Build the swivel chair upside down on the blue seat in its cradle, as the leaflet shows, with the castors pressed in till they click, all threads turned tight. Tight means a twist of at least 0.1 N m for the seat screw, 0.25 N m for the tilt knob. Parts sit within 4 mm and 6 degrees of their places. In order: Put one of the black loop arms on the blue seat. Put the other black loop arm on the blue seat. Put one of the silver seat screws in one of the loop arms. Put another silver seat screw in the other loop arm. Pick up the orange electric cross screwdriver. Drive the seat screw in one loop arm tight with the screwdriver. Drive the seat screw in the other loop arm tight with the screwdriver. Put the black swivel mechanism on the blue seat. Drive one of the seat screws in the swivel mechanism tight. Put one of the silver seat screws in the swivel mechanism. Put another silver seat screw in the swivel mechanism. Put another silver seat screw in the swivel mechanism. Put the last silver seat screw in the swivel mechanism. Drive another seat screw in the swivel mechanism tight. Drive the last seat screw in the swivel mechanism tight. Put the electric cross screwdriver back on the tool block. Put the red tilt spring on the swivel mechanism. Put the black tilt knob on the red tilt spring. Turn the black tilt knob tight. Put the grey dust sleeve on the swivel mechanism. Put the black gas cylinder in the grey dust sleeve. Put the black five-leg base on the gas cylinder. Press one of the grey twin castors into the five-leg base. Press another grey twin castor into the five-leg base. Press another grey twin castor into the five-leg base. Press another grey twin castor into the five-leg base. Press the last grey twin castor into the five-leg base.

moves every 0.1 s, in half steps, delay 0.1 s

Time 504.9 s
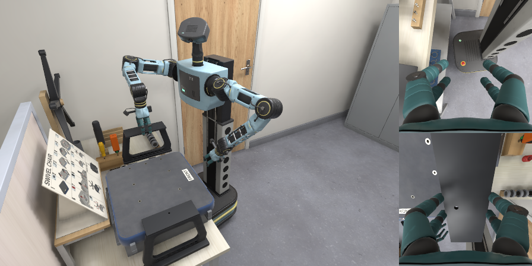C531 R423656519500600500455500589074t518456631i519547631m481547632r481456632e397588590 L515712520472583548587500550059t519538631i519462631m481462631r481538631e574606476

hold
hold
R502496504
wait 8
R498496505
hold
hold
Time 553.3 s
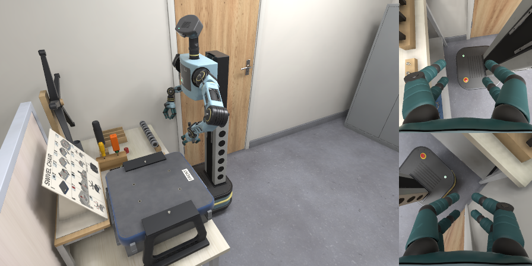C531 R431723683488595472408500540020t519482631i519518631m481518631r481482631e510643699 L479715580482577561596500528067t519542631i519458631m481458631r481542631e518624494

hold
hold
hold
hold
hold
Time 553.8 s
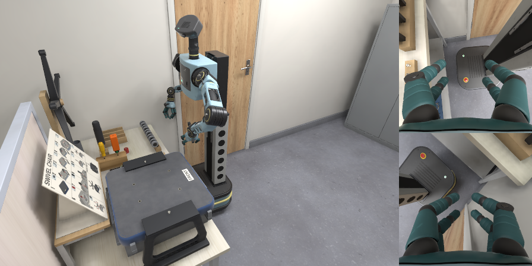C531 R431723683487595472408500540020t519482631i519518631m481518631r481482631e510643699 L479715579482577561596500528067t519542631i519458631m481458631r481542631e518624494

R500506500 L500506500
R500518500e500518500 L500518500e500518500
R500534500e500536500 L500534500e500536500
R500550500e500552500 L500550500e500552500
R500564500e498560501 L500564500e498562501
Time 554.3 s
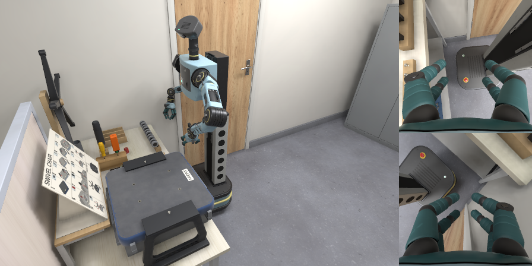C531 R431726683487595472408500540020t519482631i519518631m481518631r481482631e510648699 L479719580482577561596500528067t519542631i519458631m481458631r481542631e518629494

R500570500e497562499 L500570500e496566502
R500566500e497560499 L500566500e496562502
R500558500e500556500 L500558500e498556501
R500556500e500554500 L500554500e500556500
R500554500e500554500 L500554500e500556500
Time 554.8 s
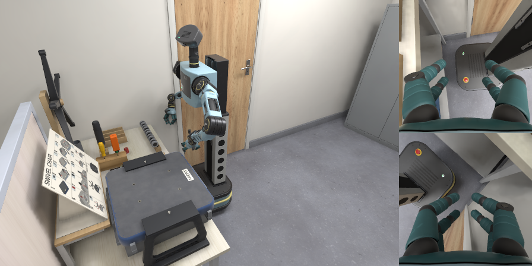C531 R432740683487595472408500540020t519482631i519518631m481518631r481482631e509660699 L479732579482577561596500528067t519542631i519458631m481458631r481542631e517641495

R500554500e500554500 L500554500e500554500
R498552501e500554500 L500552500e500554500
R499550503e500552500 L500550500e502552499
R499542503e503550501 L501542502e504546498
R500528500e504536500 L501528502e505534497
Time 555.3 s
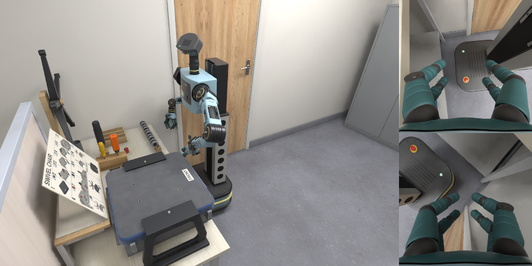C531 R431751683487595472408500540020t519482631i519518631m481518631r481482631e509671699 L479744579482577561596500528067t519542631i519458631m481458631r481542631e517652495

hold
L500504500
hold
hold
L482488501500498500500
L463476500503496501500
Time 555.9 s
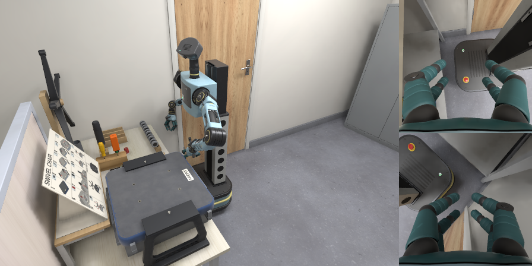C531 R431753683487595472408500540020t519482631i519518631m481518631r481482631e510674699 L479745579482577561596500528067t519542631i519458631m481458631r481542631e518654494

L436458499503492501500
L416444496505488502500
L399432494506486503500
L389426493508486502500
L382424489509486504500
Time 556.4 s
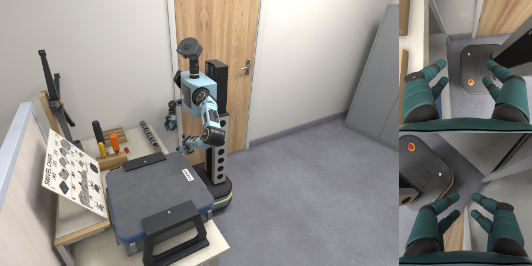C531 R431753683487595472408500540020t519482631i519518631m481518631r481482631e510674699 L462733579477575562594500535067t519542631i519458631m481458631r481542631e514652493

L380426486509486504500
L379428482509486504500
L378430478509486504500
L378434473510488506500e455486497
R501500502 L379436466510488506500e456486499
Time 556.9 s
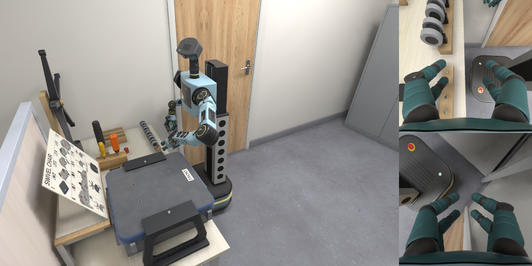C531 R431753683487595472408500540020t519482631i519518631m481518631r481482631e510674699 L439720575470571564590499543068t519542631i519458631m481458631r481542631e505649492

L378440460511490508500e455490502
L377444454511490508500e456494503
L378448448512490509500
L378450444512492509500
L381454440512492509500
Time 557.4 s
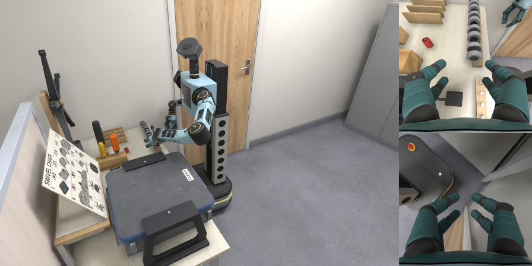C531 R431753683487595472408500540020t519482631i519518631m481518631r481482631e510674699 L414708566463564567587500549068t519542631i519458631m481458631r481542631e496648493

L381458437514494508500
L381462433515494510500
L382466430515494510500
L384470429516496512500e433522532
L388474429516496512500
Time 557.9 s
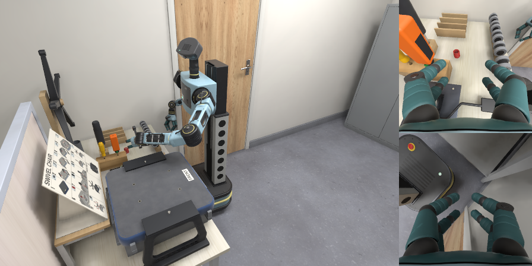C531 R431753683487595472408500540020t519482631i519518631m481518631r481482631e510673699 L389700553457555572585499552068t519542631i519458631m481458631r481542631e484653498

L399480437518496513500
L413488450518496513500
L439496467516498512500
L464502483512498509500
L484504495
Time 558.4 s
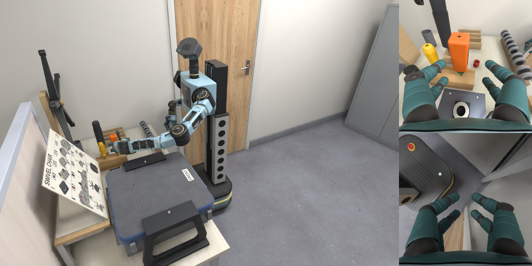C531 R431753683487595472408500540020t519482631i519518631m481518631r481482631e510673699 L370696542452541578585499552068t519542631i519458631m481458631r481542631e470658507

hold
hold
hold
hold
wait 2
L492510514500502500500
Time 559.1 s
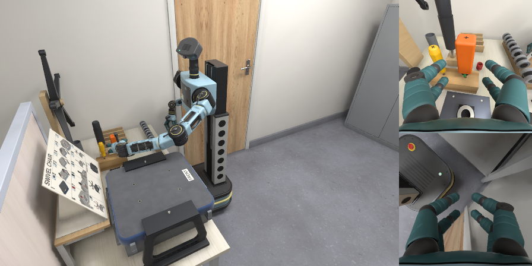C531 R431753683488595472408500540020t519482631i519518631m481518631r481482631e510673699 L369697542451539578585500553068t519542631i519458631m481458631r481542631e470659508

L483522527500504500500
L476530540
L476530543500504500500
L477526542
L478522539
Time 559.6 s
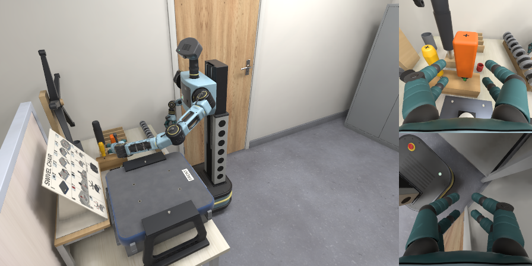C531 R431753683488595472408500540020t519482631i519518631m481518631r481482631e510673699 L365701548453539579586500551068t519542631i519458631m481458631r481542631e463661514

L481518536
L484514529
L487510526
L490508519
L494504515
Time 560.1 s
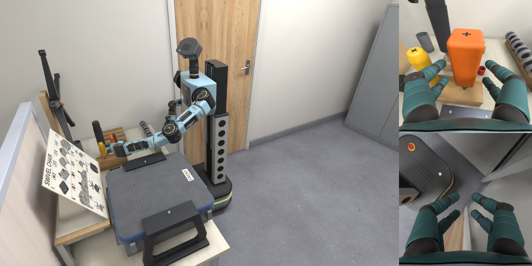C531 R431753683488595472408500540020t519482631i519518631m481518631r481482631e510673699 L361705554454539579586500551068t519542631i519458631m481458631r481542631e459663520

hold
hold
hold
hold
Lt500488500i500512500m500512500r500488500
hold
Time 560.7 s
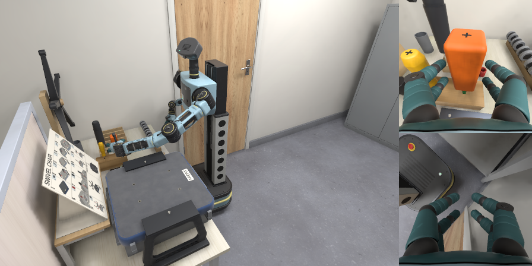C531 R431753683488595472408500540020t519482631i519518631m481518631r481482631e510673699 L360706555453539579586500551064t519540631i519460631m481460631r481540631e459663520

Lt500488500i500512500m500512500r500488500
Lt500489500i500512500m500512500r500488500
Lt500496499i500507499m500507499r500494499
Lt500487496i500520494m500521494r500480494
Lt500476491i500534485m500536484r500467485
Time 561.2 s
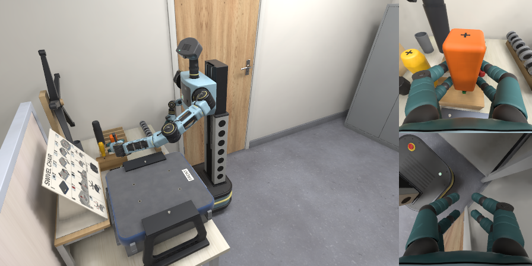C531 R431753683488595472408500540020t519482631i519518631m481518631r481482631e510673699 L360706555453539579586500551039t519528631i519473631m481472632r481527631e459663520

Lt500471488i500541479m500543478r500460479
Li500540479
hold
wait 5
L503486501
L503474501
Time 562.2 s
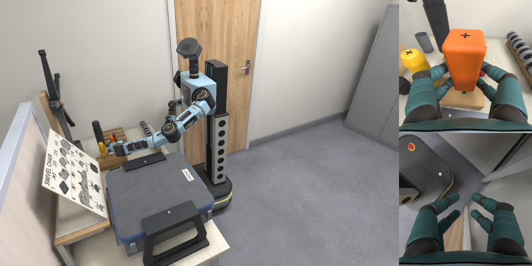C531 R431753683488595472408500540020t519482631i519518631m481518631r481482631e510673699 L360705555453539579586500551035t519526630i519474631m481473631r481525630e459663520

L503462501
L504456500
L504444500
L504434498
L503426501501502502500
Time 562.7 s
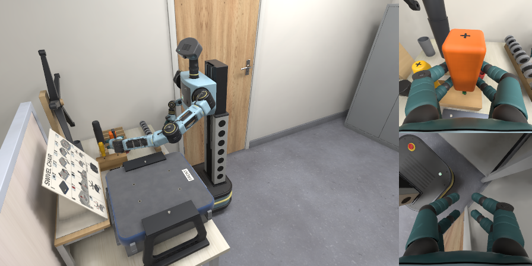C531 R431753683488595472408500540020t519482631i519518631m481518631r481482631e510673699 L360695555453539579586500551035t519526630i519474631m481473631r481525630e461660516

L504422498e507464476
L509418495500502500500
L518414483499502498500
L537410464497504499500
L558410443497504499500
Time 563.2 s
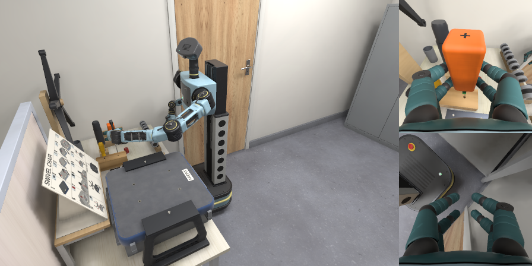C531 R431753683488595472408500540020t519482631i519518631m481518631r481482631e510673699 L362680553454540579587500550035t519526630i519474631m481473631r481525630e464652509

L576412426497506499500
L587416414499506498500e576462443
L593424408e576464447
L597430406499506498500e575466454
L598436405e579472461
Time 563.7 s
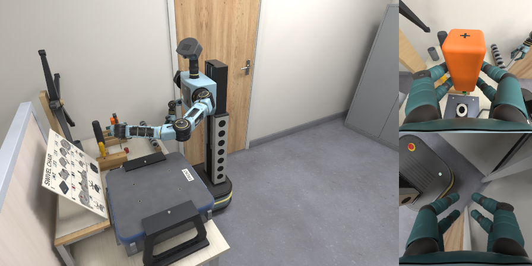C531 R431753683488595472408500540020t519482631i519518631m481518631r481482631e510674699 L379664536457542580588500548035t519526630i519474631m481473631r481525630e479645497

L598440403500506500500e574472469
L599444402
L601446401502506499500
L600450400
L602454399502506499500
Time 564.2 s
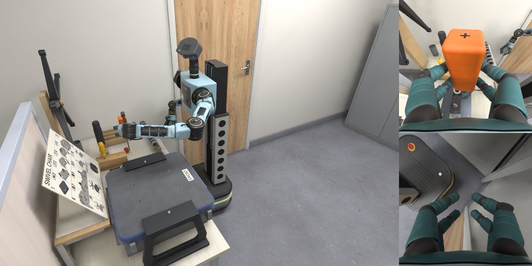C531 R431753683487595472408500540020t519482631i519518631m481518631r481482631e510673699 L401652513459542581589500545035t519526630i519474631m481473631r481525630e495640492

L602460399
L602464399503504501500
L595472407503504501500
L583480418503504501500
L564490438503504501500
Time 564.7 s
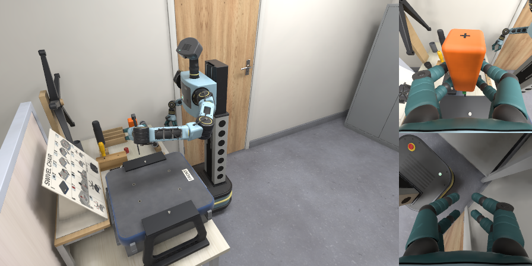C531 R431753683487595472408500540020t519482631i519518631m481518631r481482631e510673699 L420646494460540583590499543035t519526630i519474631m481473631r481525630e504637491

L547500456
L528502476
hold
hold
hold
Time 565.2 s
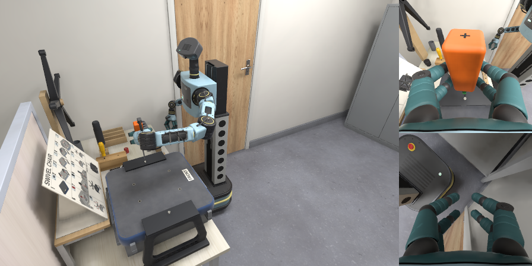C531 R431753683487595472408500540020t519482631i519518631m481518631r481482631e510673699 L425646489461539583591499542035t519526630i519474631m481473631r481525630e505637490

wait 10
L501496506
hold
hold
hold
L501498502
hold
L503500501
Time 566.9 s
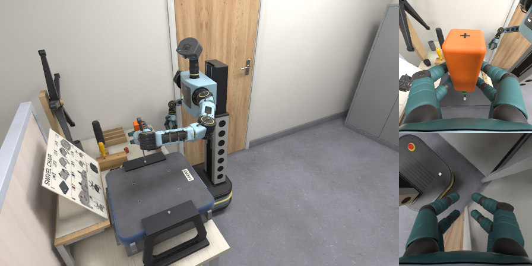C531 R431753683487595472408500540020t519482631i519518631m481518631r481482631e510673699 L425646490461539583591499542035t519526630i519474631m481473631r481525630e505637490

L504506498
L504510498
L504512498
L502512499t500473490m500542477
L503512501
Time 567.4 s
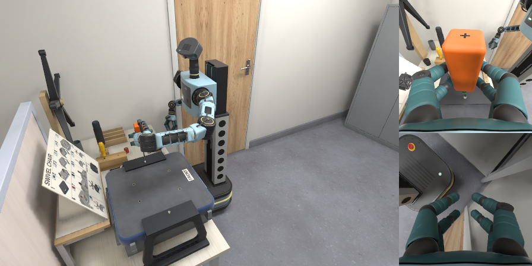C531 R431753683487595472408500540020t519482631i519518631m481518631r481482631e510673699 L425649489461539583591499542035t519526630i519474631m481473631r481525630e505638490

L502510504
L502508504
L502508504
L501508502
L501508502
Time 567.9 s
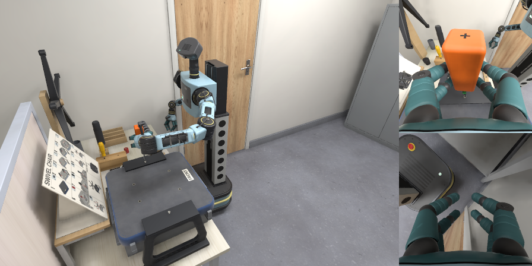C531 R431753683487595472408500540020t519482631i519518631m481518631r481482631e510673699 L425651489461539584591499542035t519526630i519474631m481473631r481525630e506638491

hold
L501506502
hold
L501508502
hold
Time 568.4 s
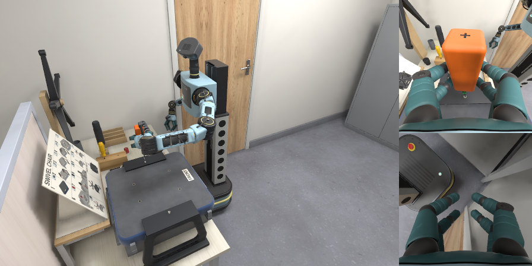C531 R431753683487595472408500540020t519482631i519518631m481518631r481482631e510673699 L425651489461539583591500542035t519526630i519474631m481473631r481525630e506639491

L500508500
L500508500
L500510500
hold
hold
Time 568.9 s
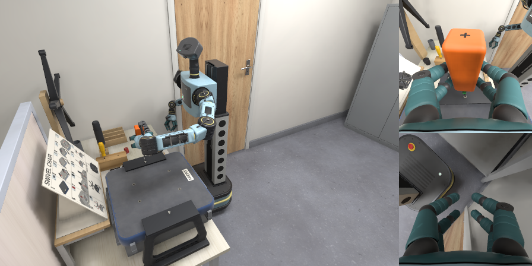C531 R431753683487595472408500540020t519482631i519518631m481518631r481482631e510673699 L425652489461539583591500542035t519526630i519474631m481473631r481525630e506639491

hold
hold
L500510500
Le502494499
hold
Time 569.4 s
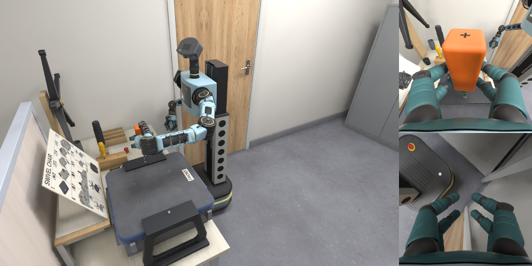C531 R431753683487595472408500540020t519482631i519518631m481518631r481482631e510673699 L425652489461539583591500542035t519526630i519474631m481473631r481525630e506639491

hold
L500510500
hold
hold
hold
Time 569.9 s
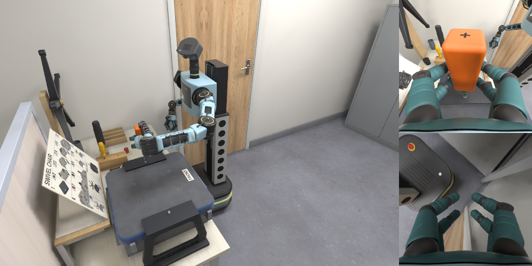C531 R432753683487595472408500540020t519482631i519518631m481518631r481482631e510674699 L425652489461539583591500543035t519526630i519474631m481473631r481525630e506638490

L500510500
hold
hold
hold
L500510500
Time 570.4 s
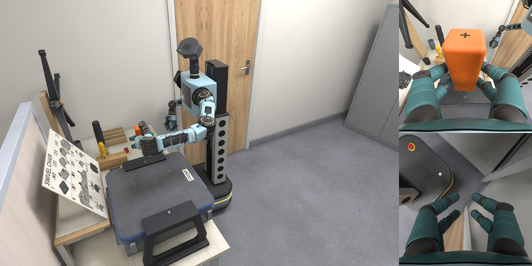C531 R431753683487595472408500540020t519482631i519518631m481518631r481482631e510674699 L425652489461539583591500543035t519526630i519474631m481473631r481525630e506638490

hold
hold
hold
hold
hold
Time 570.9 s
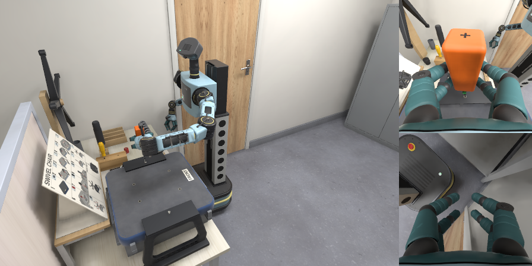C531 R431753683487595472408500540020t519482631i519518631m481518631r481482631e510674699 L425653489461539583590500543035t519526630i519474631m481473631r481525630e506638490

hold
L501508502
hold
hold
hold
